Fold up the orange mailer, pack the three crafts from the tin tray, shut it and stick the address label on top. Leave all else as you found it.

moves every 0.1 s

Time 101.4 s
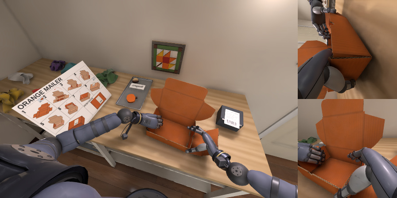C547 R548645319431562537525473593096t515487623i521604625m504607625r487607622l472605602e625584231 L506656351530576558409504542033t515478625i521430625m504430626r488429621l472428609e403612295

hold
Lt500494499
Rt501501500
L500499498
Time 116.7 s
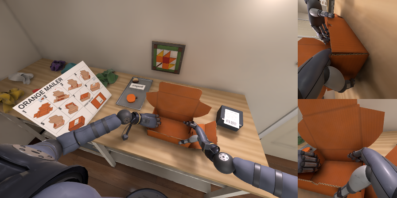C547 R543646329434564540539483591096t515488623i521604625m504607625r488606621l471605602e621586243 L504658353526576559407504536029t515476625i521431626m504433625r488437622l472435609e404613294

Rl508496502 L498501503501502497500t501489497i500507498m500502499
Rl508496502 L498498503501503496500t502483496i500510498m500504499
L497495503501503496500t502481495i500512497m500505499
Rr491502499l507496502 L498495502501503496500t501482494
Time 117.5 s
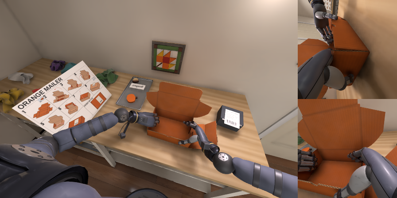C547 R543646329435564541539483590096t515487623i521604625m504607625r488606622l472605602e621586243 L503657354533576557409510540008t517465623i521443624m504441623r488441622l473439609e401610295

Rr490503499 L501501500m500502500r500502500l500502500
Rt500504501l508496502 Lt500483494i500505499r500502500l500502500
Rl508496502 Lt500482494i500505499m500502500r500502500l500502500
R502503501t500504501l508496502 Lt500481493i500505498m500502500r500502500l500502500
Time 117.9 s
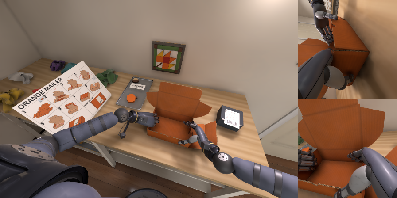C547 R543646329435564541539483590096t515489623i521604625m504607625r488607622l472605602e621586243 L503657354532576557409510540005t516464623i521444624m504443623r488443622l473442609e401610295

Rl507496502
Rt500504501l507495503 Lr500503499
Rr490503499 L501502500501501499500i500504499
Rl507495503 L501504500
Rt500503500l506495503 L501506499501500500500t499482493
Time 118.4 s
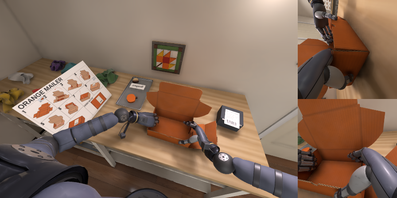C547 R544646329435564541539483590096t515490623i521604625m504607625r488607622l472604602e621586243 L503657354532575557409509539005t516464623i521444624m504443624r487444622l472442609e401610295

Rl506495503 L501508500501499501500
Rt500502500r490502499l506495503 L501510500501499502500
R501504501l506495503 L501513500502499502500
Rl506494503 L502515500502498502500r501503499
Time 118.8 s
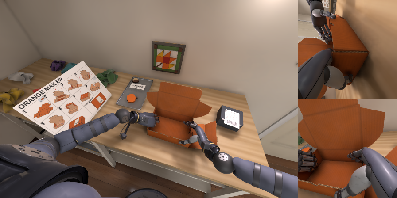C547 R544646329435564541539482590096t515491623i521604625m504607625r487607622l471604602e621586243 L503658354528576559407506537005t515463623i521444624m504443624r487443622l472442609e402612295

Rl507494503 L502516500502498503500t502483494i499507497
R502504501l507494504 L502517500
Rl507494504 L502516500501499502500
Rl507494504
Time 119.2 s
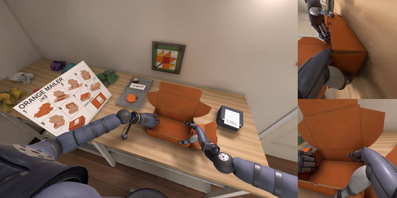C547 R544646330435564541539482590096t515490623i521604625m504607625r487608622l470604602e621586243 L503658354525576560406504535004t514464623i520445624m504443624r488444622l472442609e404613294

Rr492501499l507494504
Rl507493504
Rl507493504
Rl507493504
Rl507493504
Rr493502499l507493504 L501515500
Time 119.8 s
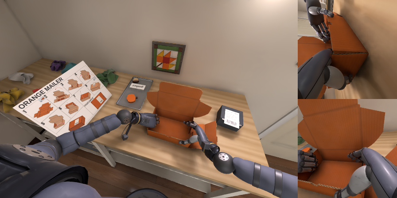C547 R544646330435564541539482590096t515490623i521604625m504607625r487607621l470604602e621586243 L503658354524576560406503534004t513464623i520445624m504443624r488444622l472442609e404613294

Rl507493504
Rl507493504
Rt501502501l507493504
R501504502l507492504
Rl507493504 L501515501
Rl507492504
Rl507492504
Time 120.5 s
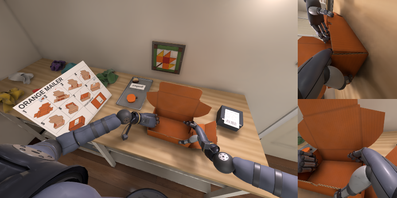C547 R544646330435564541539482590096t516490623i521604625m504607625r487606621l471604602e621586244 L503658354524576560406503534004t513464623i520445624m504443624r488444622l472442609e404613294

Rl507493504
Rt500502500r493503500l507493504
Rl507493504
Rl507493504
Rl507493504
Rr494502499l506493504
Rr494501499
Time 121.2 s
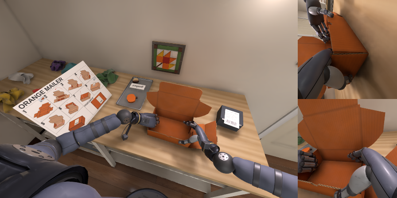C547 R544646330435564541539482590096t516490623i521604625m504607625r487608622l471603603e621586244 L503658354524576560406503534004t513464623i520445624m504443624r488444622l472442609e404613294

Rl506494504
Rt499502501l506494503
Rr493502498l506495503
Rl505494503
hold
Rr493503499
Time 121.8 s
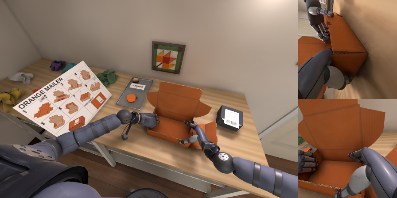C547 R544646330435564540539483590096t515490623i521604625m504607625r488606621l471603603e621586244 L503658354524576560406503534004t513464623i520445624m504443624r488444622l472442609e404613294

Rr493504499l505495503
Rl505495503
Rt500502500l505495503
Rl505495503
Rl505494503
Rl505495503
Rt500502501r493503500l505494503
Rl505495503
Rl505495503
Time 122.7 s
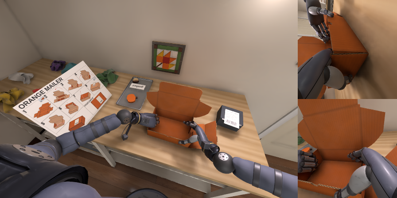C547 R544646330435564540539483590096t515490623i521604625m504607625r487608622l471603603e621586244 L503658354524576560406503534004t513464623i520445624m504443624r488444622l472442609e404613294

Rt501502500l505495503
Rl505496503
Rr494501499l505495503
Rt500503501
R502502502r494500499l505495503
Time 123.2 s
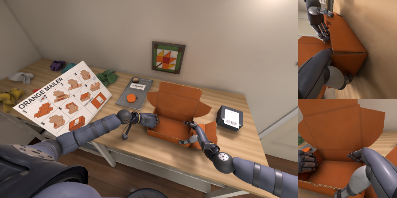C547 R544646330435564541539483590096t516490623i521604625m504607625r488607622l471603603e621586244 L503658354524576560406503534004t513464623i520445624m504443624r488444622l472442609e404613294

R502500502 L501514501
R502498502t500503501 L501513502
R501497503r494502499l505496502 Lt503485495i500505498
R501498503t500502500r495503499 L501513502t501494498i500502499m500501500r500501500
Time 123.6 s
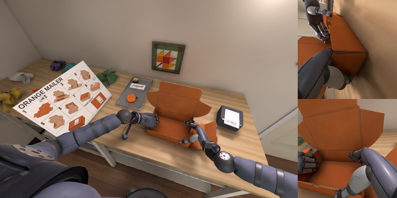C547 R544645329434564540539484590096t515490623i521604625m504607625r485606622l471602604e622585244 L503658354524576560406503534005t513464623i520445624m504443624r488444622l473442609e404613294

Rt501502500 Lt500501500i500499500m500499500r500499500l500499500
R502501503l503499501 Lt500502500i500498500m500498500r500498500l500498500
Rt501503501r498503499l502500501 L500512503t500502500i500497500m500496500r500496500l500496500
Rt501503501l502500500 L499511503502501499500t500503500i500496500m500495500r500495500l500495500
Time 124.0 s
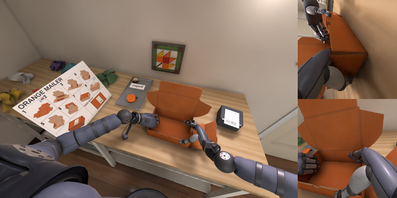C547 R544644329434564540540484590096t515490623i521604625m504607625r485607621l472602604e622585243 L503659354524577559406503534011t513468623i520442624m504440624r488441622l473440609e404613294

Rr499502499l501500500 Lt501504500i500494501m500494501r500491500l500492500
Lt502505501i500494501m500495501r500493500l500493500
Rr500502500l501500500 Li501495501l500495500
Rt501501500r500502500 Lt501502501m500498501
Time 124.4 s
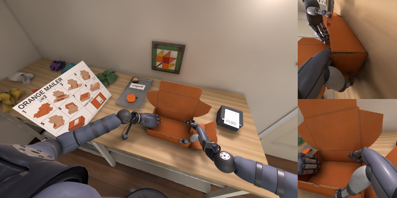C547 R544644329434564540540484590096t516492623i521604625m504607625r486608621l472602603e622585243 L503659354525577559406504535022t514473624i521435625m504435625r488433622l472432609e404613294

Rl500501500
Rl500501500 L498512503i500499500
Rr499500500l500501500
Rr500500499l500502500 L497512503
Rr500499500
Rl499502500
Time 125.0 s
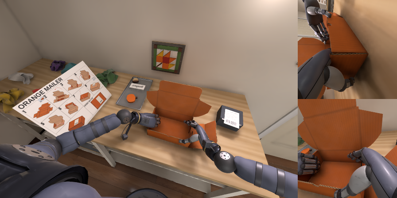C547 R544645330434563540540484590096t516492623i521604625m504607625r487607621l472604602e621585243 L503659354525577559406504535024t514473624i521434625m504434625r488433622l472432609e403613294

Rt499497501
Rt499496500r501500500l500501500
hold
Rl501500500
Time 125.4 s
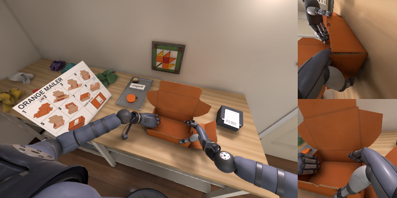C547 R544645329434563540540484590096t515488623i521604625m504607625r488607621l471605602e621585243 L503659354525577559406504535024t514473624i521434625m504434625r488433622l472432609e403613294

R500502503
hold
R500502503
hold
Rr499499500
L498509502502501500500t501506500i500494501m500494500r500494500l500494500
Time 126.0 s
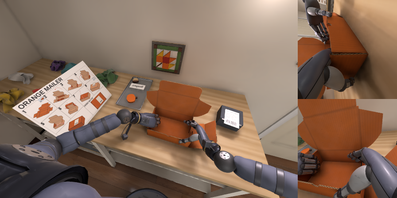C547 R544645330434563540540484590096t515488623i521604625m504607625r488607621l472604602e621585244 L503659354525577559406504535024t514473624i521434625m504434625r488433622l472432609e403613294

Rr499500501 L498498501499501501500t501507500i500493501m500493500r500493500l500493500
L498486501497501501500i500494500m500494500l500494500
L499475501495501500500
Rr498500500 L500469498492500501500t500504500i500496500m500496500r500497500l500496500
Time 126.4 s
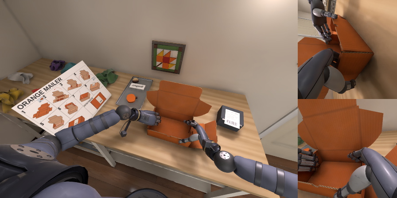C547 R544645329434564540540484590096t515488623i521604625m504607625r489607622l472604602e621585243 L502653353524581554407504536037t515480624i521427625m504427625r488426622l472425609e403610296

L501467497489500503500t500511500i500488500m500489500r500489500l500489500
L500468498486501504500
Rr498499500 L500473498484501504500i500493500m500493500l500493500e510492519
L503479496485500504500
